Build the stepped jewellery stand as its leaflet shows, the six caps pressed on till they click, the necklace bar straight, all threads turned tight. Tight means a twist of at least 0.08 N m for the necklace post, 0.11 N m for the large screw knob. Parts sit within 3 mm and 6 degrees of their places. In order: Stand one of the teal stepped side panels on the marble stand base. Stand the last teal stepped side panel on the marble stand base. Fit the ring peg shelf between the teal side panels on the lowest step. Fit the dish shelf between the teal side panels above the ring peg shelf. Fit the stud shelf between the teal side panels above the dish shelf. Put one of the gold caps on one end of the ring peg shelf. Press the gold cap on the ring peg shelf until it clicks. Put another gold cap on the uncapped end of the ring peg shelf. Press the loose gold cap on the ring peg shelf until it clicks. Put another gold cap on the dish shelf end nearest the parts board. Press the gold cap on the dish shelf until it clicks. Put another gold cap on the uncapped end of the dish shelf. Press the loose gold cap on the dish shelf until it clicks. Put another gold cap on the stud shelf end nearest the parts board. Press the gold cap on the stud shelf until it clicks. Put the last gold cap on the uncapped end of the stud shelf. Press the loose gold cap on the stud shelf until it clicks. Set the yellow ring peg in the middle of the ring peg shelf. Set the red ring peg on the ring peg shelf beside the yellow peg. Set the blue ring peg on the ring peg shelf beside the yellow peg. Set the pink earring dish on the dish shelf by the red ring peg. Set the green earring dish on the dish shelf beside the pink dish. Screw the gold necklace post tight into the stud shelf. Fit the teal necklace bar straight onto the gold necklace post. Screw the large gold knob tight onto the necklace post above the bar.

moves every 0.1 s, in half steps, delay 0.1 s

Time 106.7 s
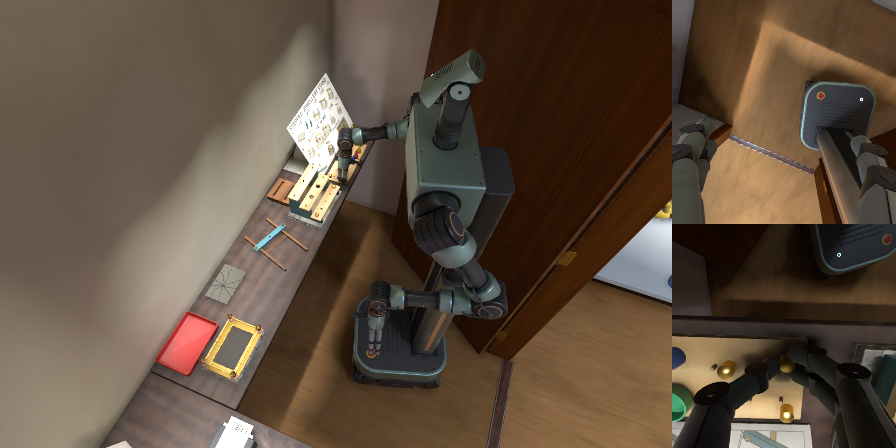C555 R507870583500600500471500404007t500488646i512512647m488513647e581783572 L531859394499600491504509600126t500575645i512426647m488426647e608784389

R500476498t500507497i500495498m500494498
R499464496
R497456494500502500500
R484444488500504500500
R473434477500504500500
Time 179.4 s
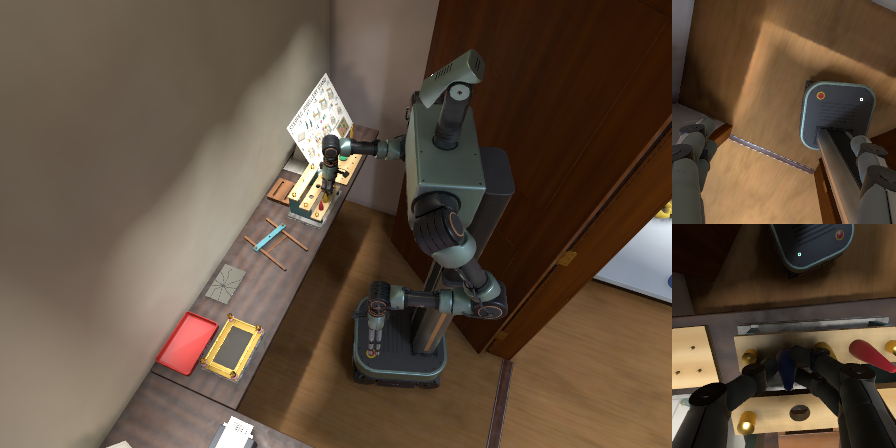C555 R492853552499600497459497409010t500486645i512514646m488514646e572795553 L531859394499600491504509600126t500575645i512426647m488426647e608784389

R500512500
R502510500
R502508500
hold
hold
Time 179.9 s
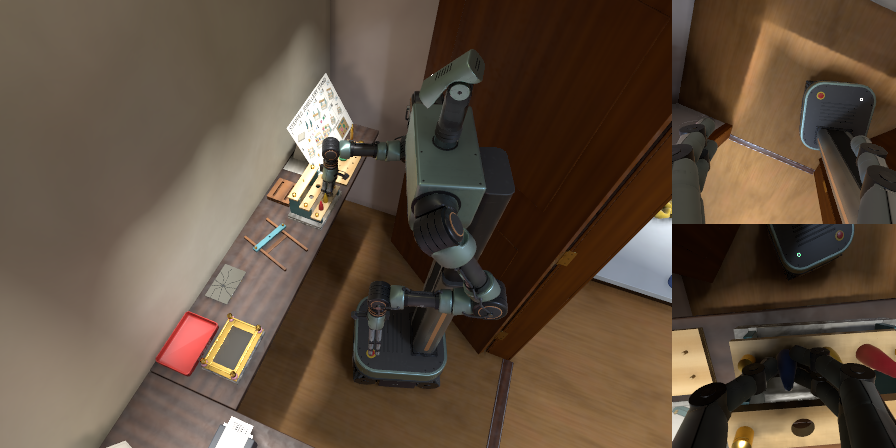C555 R492857552499600496459496409010t500486645i512514646m488514646e572795552 L531859394499600491504509600126t500575645i512426647m488426647e608784389

R500500500
hold
Rt500505498i500495498m500496499
Rt500502500i500498500m500499500
Rt500499500i500501500m500501500
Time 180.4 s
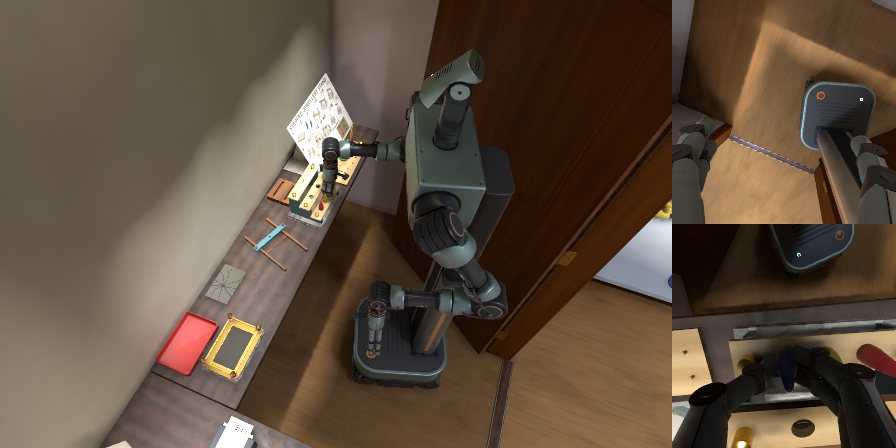C555 R492857552499600496459496409010t500486645i512514646m488514646e571795552 L531859394499600491504509600126t500575645i512426647m488426647e608784389

Rt500498500i500502500m500502500
Rt500496500i500503500m500503500
Ri500503500m500503500
Ri500503500
Rt500498500
